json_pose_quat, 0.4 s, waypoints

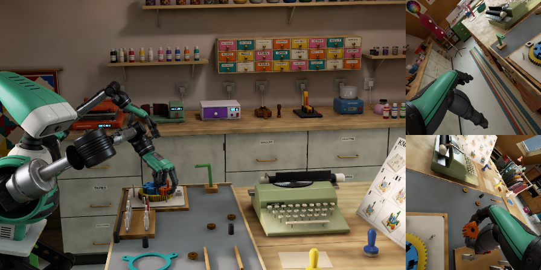R 515 -14 109, 0 -1 -100, 82 -57 0, 32, tips 15 23 124, 23 71 125, 6 70 125, -10 42 56, -22 42 51. L 417 431 200, 0 -1 -100, -100 0 0, 96, tips 15 12 123, 21 -106 124, 4 -106 125, -13 -107 122, -28 -104 102. Base. Camera 527 -1713 701, 7 97 -23, 100 -8 -2
{"right": {"position": [0.515, -0.014, 0.109], "rotation": [0.003, 0.886, 0.463, -0.001], "gripper": 0.032, "thumb": [0.015, 0.023, 0.124], "index": [0.023, 0.071, 0.125], "middle": [0.006, 0.070, 0.125], "ring": [-0.010, 0.042, 0.056], "little": [-0.022, 0.042, 0.051]}, "left": {"position": [0.417, 0.431, 0.200], "rotation": [0.004, 0.707, -0.707, 0.003], "gripper": 0.096, "thumb": [0.015, 0.012, 0.123], "index": [0.021, -0.106, 0.124], "middle": [0.004, -0.106, 0.125], "ring": [-0.013, -0.107, 0.122], "little": [-0.028, -0.104, 0.102]}, "base": [0.000, 0.000, 0.000]}

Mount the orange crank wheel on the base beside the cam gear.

{"right": {"position": [0.504, -0.003, 0.115], "rotation": [0.003, 0.713, 0.701, -0.003], "gripper": 0.018, "thumb": [0.016, 0.035, 0.122], "index": [0.023, 0.064, 0.124], "middle": [0.006, 0.065, 0.123], "ring": [-0.011, 0.044, 0.055]}, "left": {"rotation": [0.000, 0.707, -0.707, 0.000]}}
